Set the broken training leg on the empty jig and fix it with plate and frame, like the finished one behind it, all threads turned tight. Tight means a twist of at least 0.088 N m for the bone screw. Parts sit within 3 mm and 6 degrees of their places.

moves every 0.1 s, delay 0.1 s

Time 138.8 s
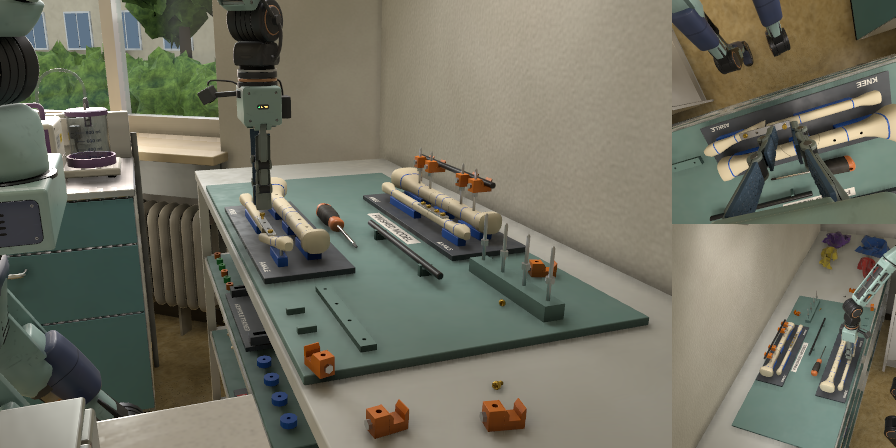C517 R470563496500600501472499596024e436432441

R499510501
R499512501
R500509500
R500505500500500499500
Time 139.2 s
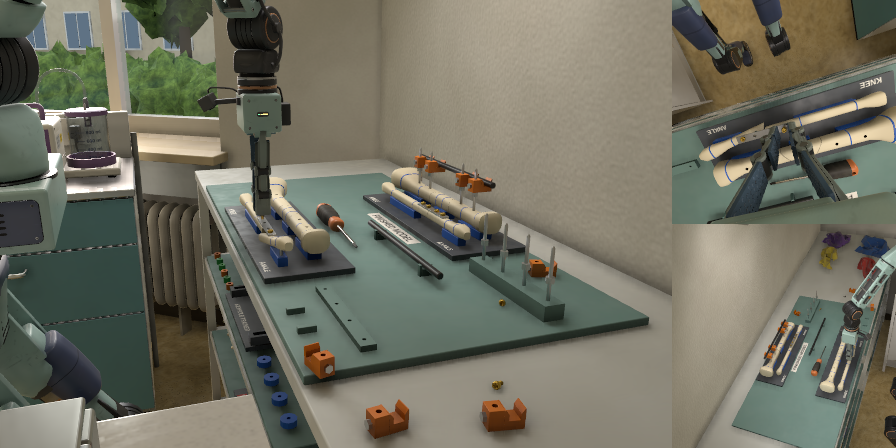C517 R470567496500600501472499596016e438434442

R500501500500500499492
hold
hold
R500500500500500500497
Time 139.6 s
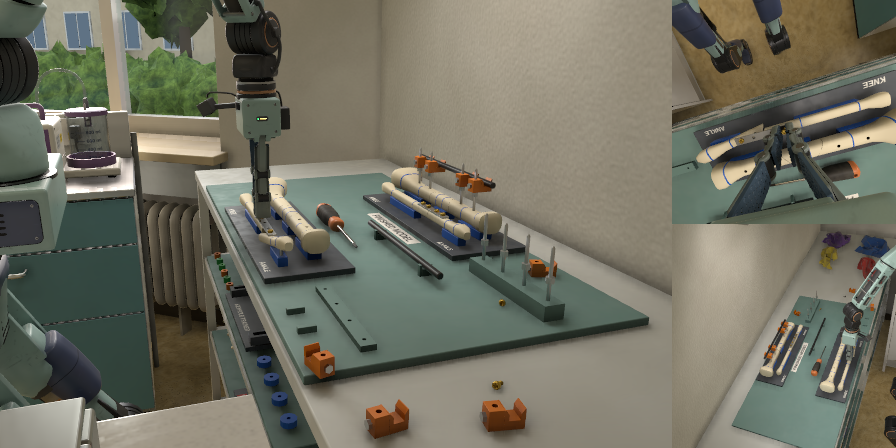C517 R470568496501600501472499596008e439434443

R500500500500504500500
R500500500500525500500
R500500500500547500500
R500500500500557500500
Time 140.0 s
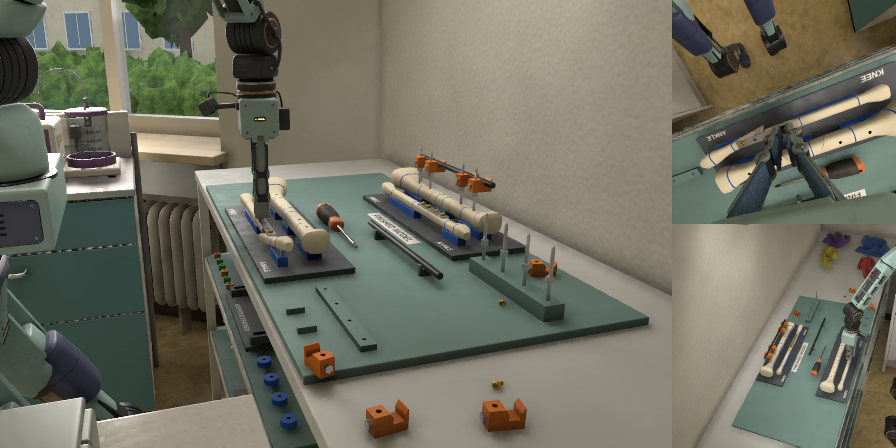C517 R470568496501600501488499599008e438433445

R500500500500560500500
R500500500500559500500
R500500500500558500500
R500500500500558500500
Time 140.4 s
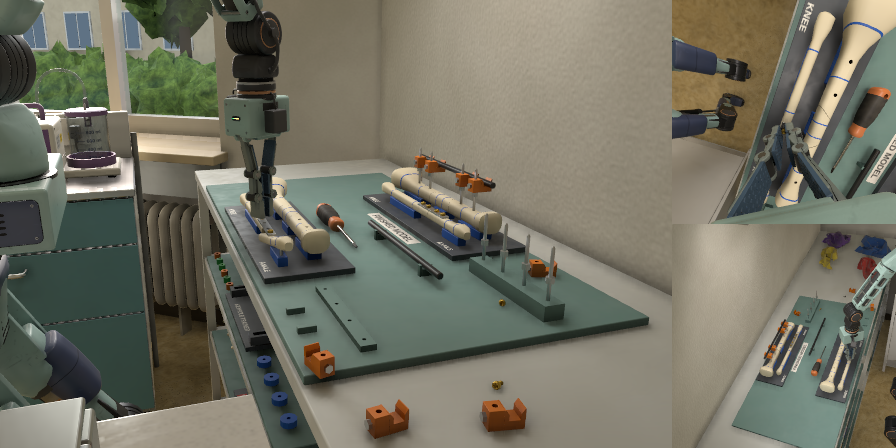C517 R470568496501600501569499572008e433431452

R500500500500559500500
R500500500500559500500
R500500500500559500500
R500500500500559500500
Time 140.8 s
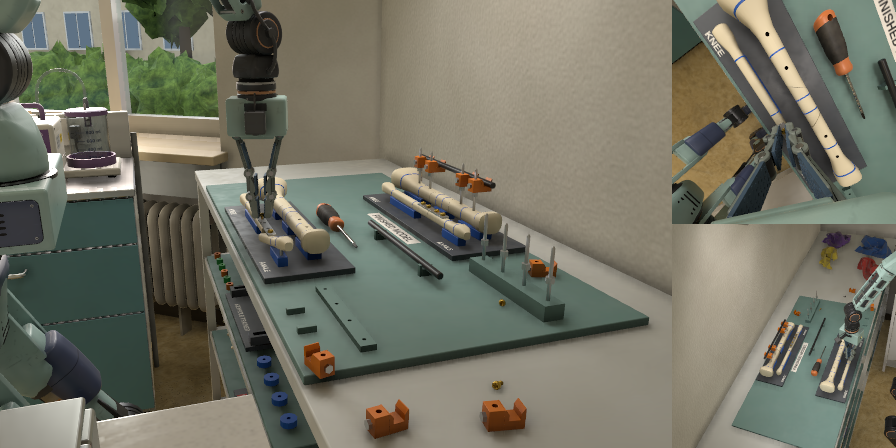C517 R470568496501600500600499492008e429429458

R500500500500558500500
R500500500500559500500
R500500500500560500500
R500500500500558500500
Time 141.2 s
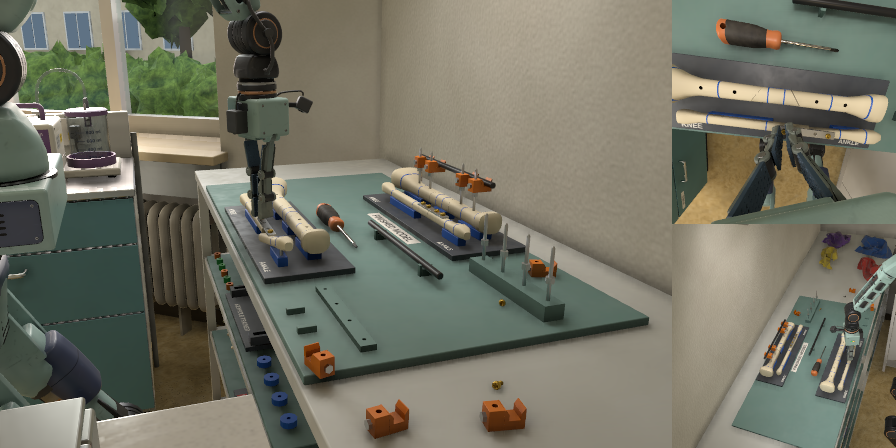C517 R470568496500600500555500417008e426429464

R500500500500558500500
R500500500500558500500
R500500500500558500500
R500500500500559500500
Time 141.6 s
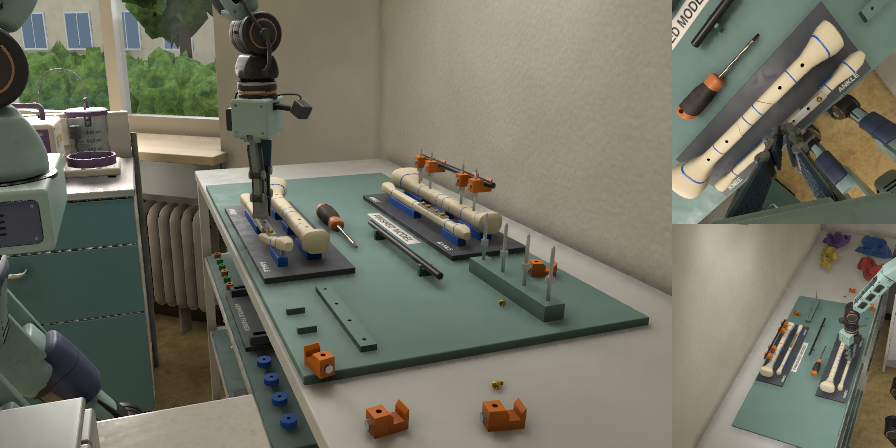C517 R470568496500600500470500404008e423429470

R500500500500558500500
R500500500500559500500
R500501500500558500500
R499501500500558500500
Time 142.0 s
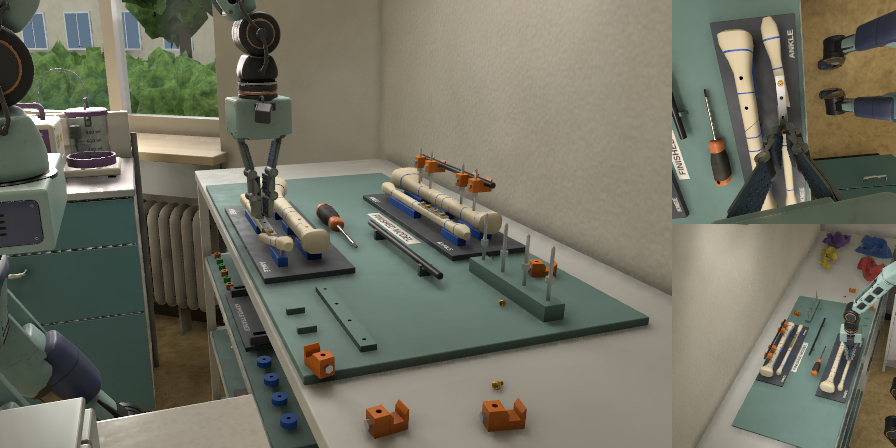C517 R470568496500600501407500463008e419429475

R499500499500559500500
R500500499499560500500
R500500500499555500500
R500500500500534500500
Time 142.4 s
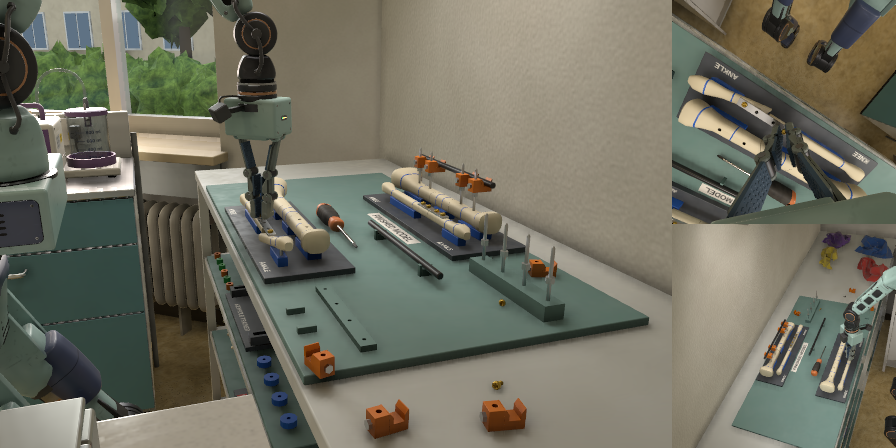C517 R470568496500600501413500549008e416430481

hold
hold
hold
R500500500500500500508
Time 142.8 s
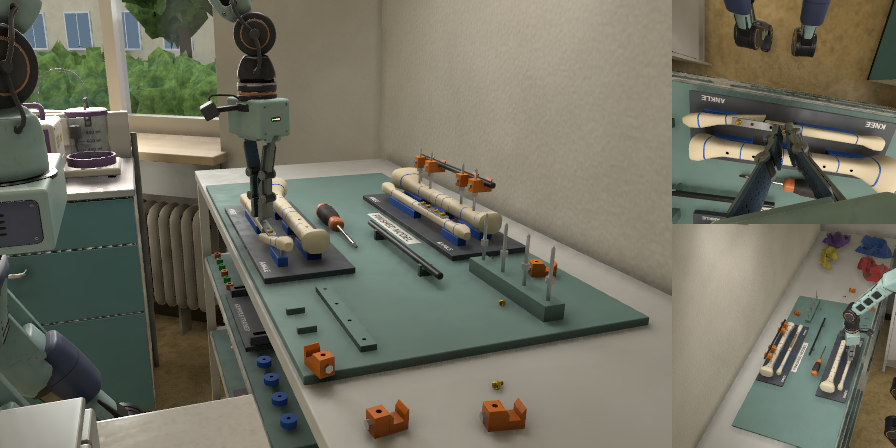C517 R470568496500600501432499573008e415431484

hold
hold
hold
R500500500500486500500
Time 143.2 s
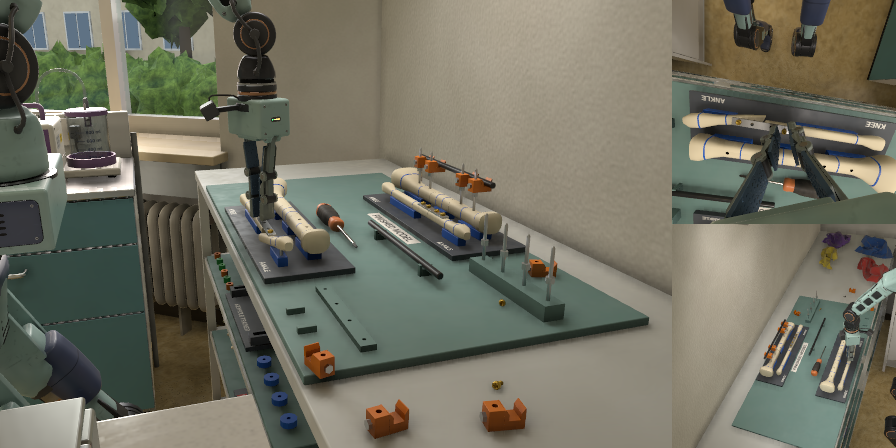C517 R470568496500600501432499573016e415431484

R500500500500463500500
R500500500500447500500
R500500500500441500500
R500500500500441499500
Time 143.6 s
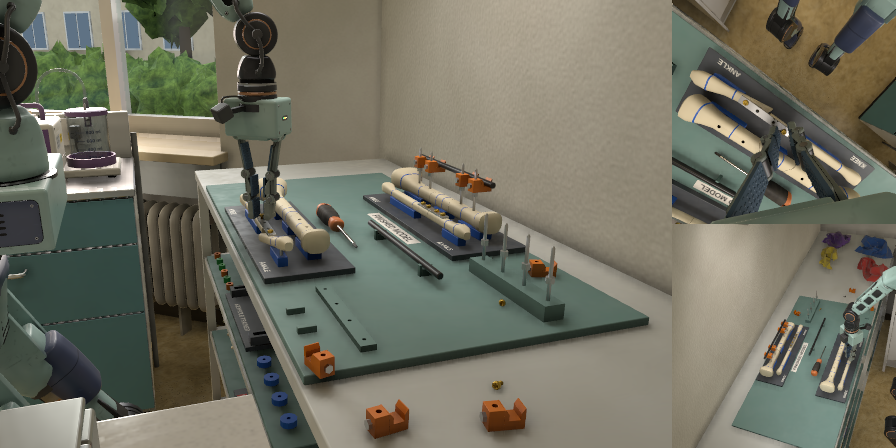C517 R470568496500600501403500523016e417430480

R500500500500441499500
R500500500500441500500
R500500500500441501500
R500500500500441500500
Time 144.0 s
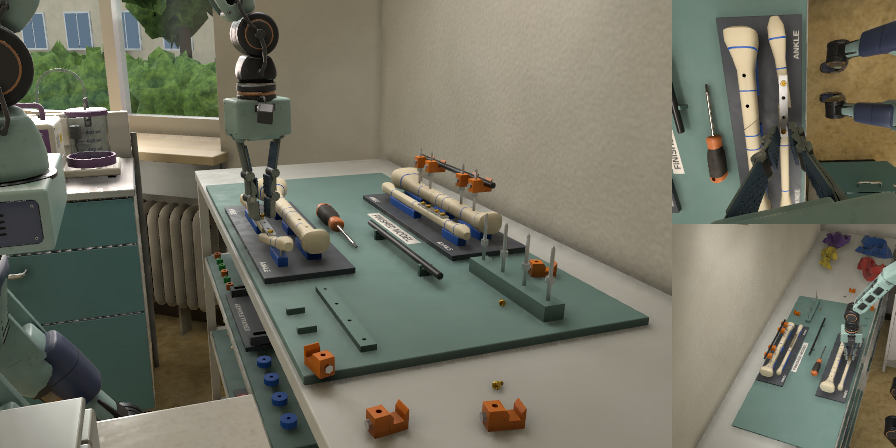C517 R470568496501600501421501439016e420429474

R500500500500441500500
R500499500500442500500
R501500500500441500500
R500500500500442500500
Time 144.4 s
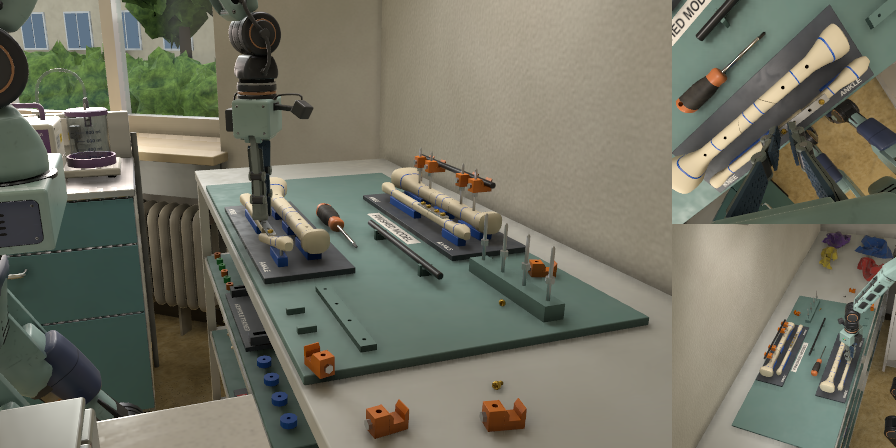C517 R470568496501600501498501400016e423428469

R500500500500441500500
R500500500500442500500
R500500500500441500500
R500500500500440500500
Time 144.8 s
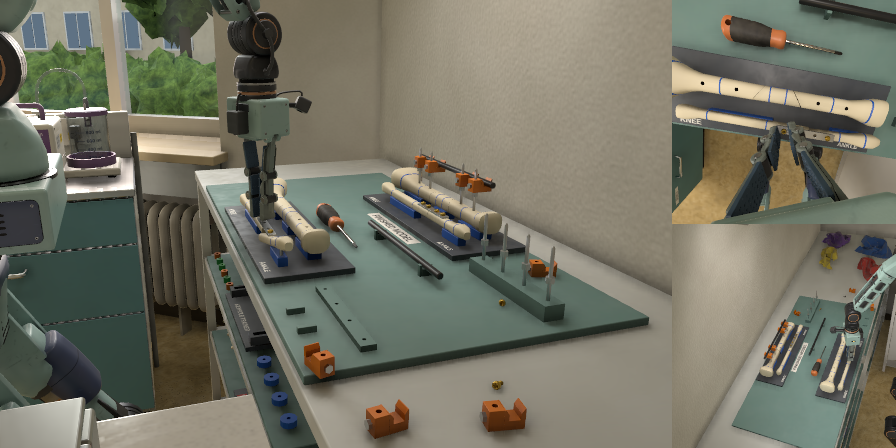C517 R470568496501600501576500435016e426429463

R500500500500440500500e510502484
R500500500499442500500
R500500500500441500500
R500500500500441500500
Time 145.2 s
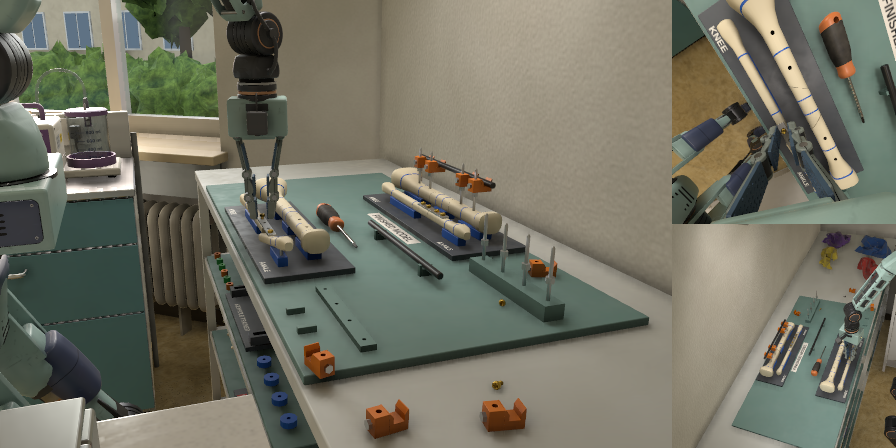C517 R470568496501600500598499520016e430429457

R500500500500441500500
R500501500500441500500
R500501500500442500500
R500500500500441500500
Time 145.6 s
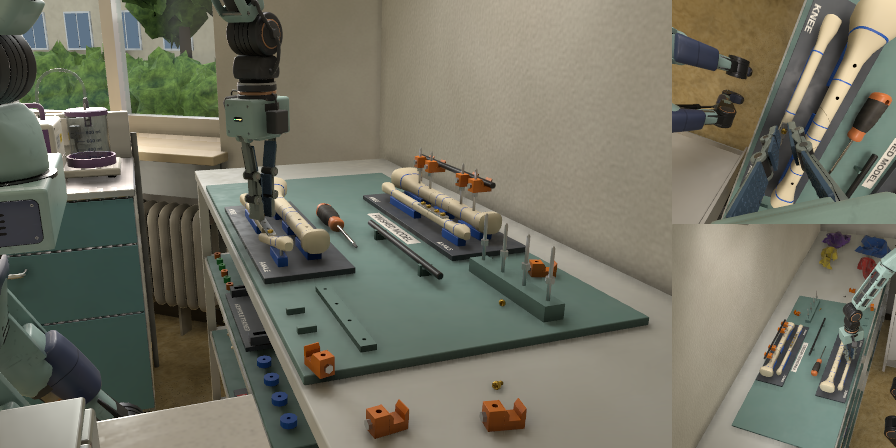C517 R470568496501600500546499589016e434431451

R500500500500442500500
R500500500500454500492
R500500500500478500500
R500500500500495500500
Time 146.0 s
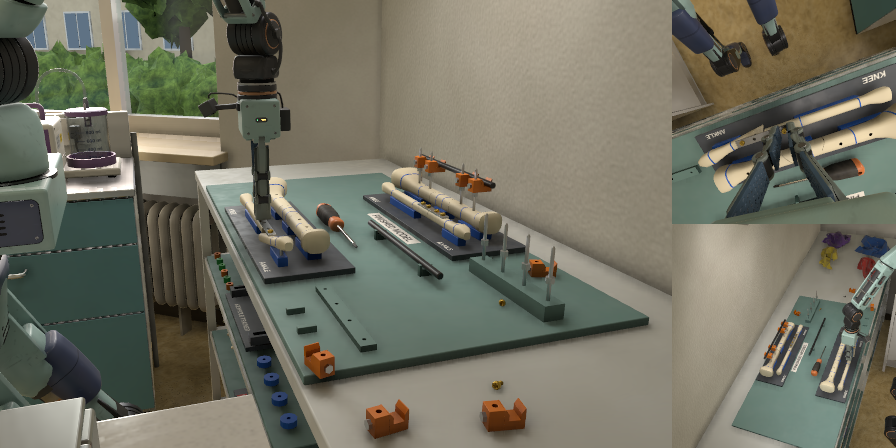C517 R470568496501600500474500597009e439434444

hold
R500500500500514500500
R500500500500537500500
R499500500500553500500
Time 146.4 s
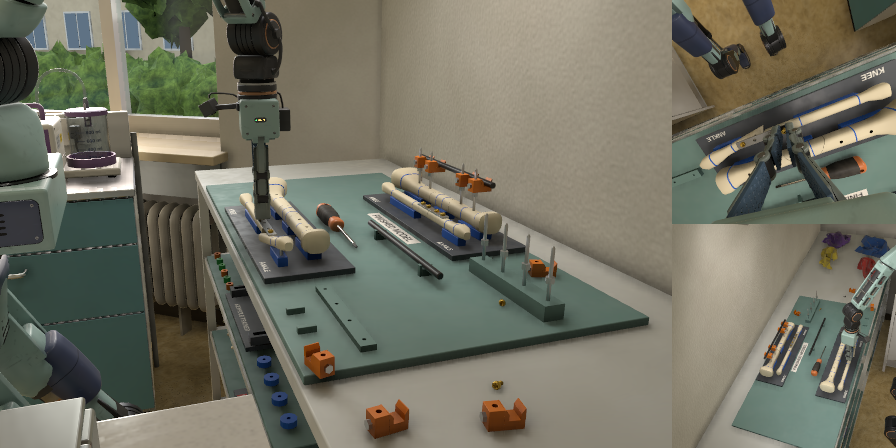C517 R470568496500600500488500599008e439434444

R500500500500559500500
R500500500500560500500
R500500500500558500500
R500500500500559500500
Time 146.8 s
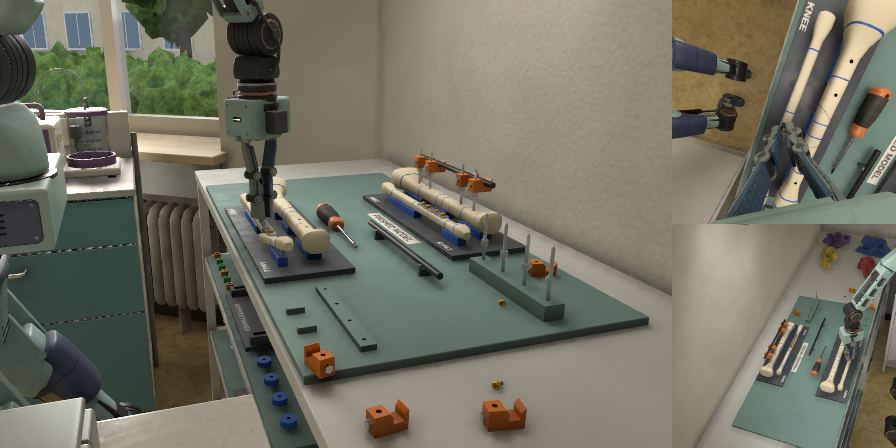C517 R470568496500600501569499572008e434431451

R500500500500559500500
R500500500500559500500
R500500500500559500500
R500500500500558500500
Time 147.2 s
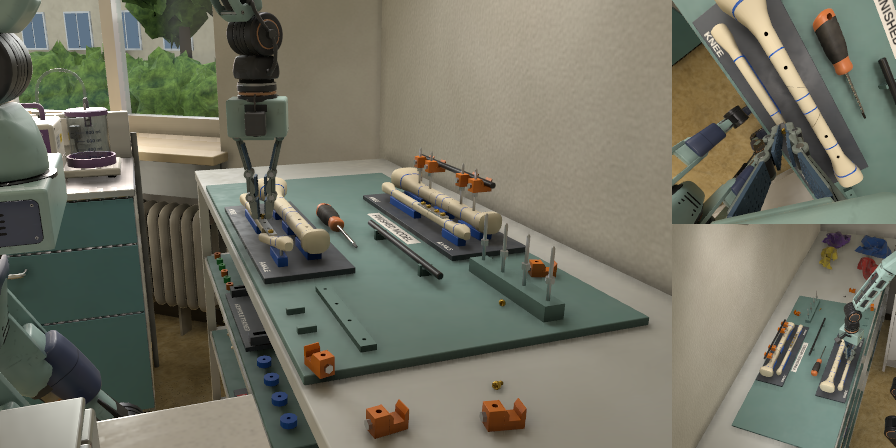C517 R470568496501600501600500492008e430429458

R500500500500560500500
R500500500500559500500
R500500500500558500500
R500500500500559500500
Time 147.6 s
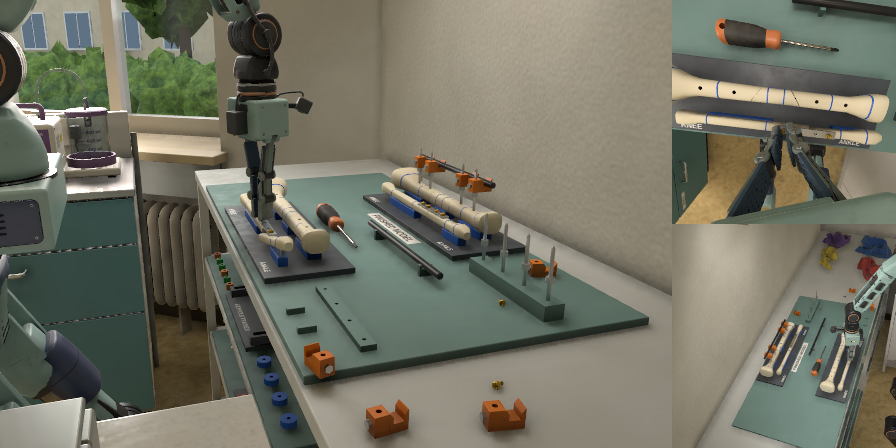C517 R470568496501600501556500417008e426429464

R500500500500560500500
R500500500500558500500
R500500500500558500500
R500500500500559500500
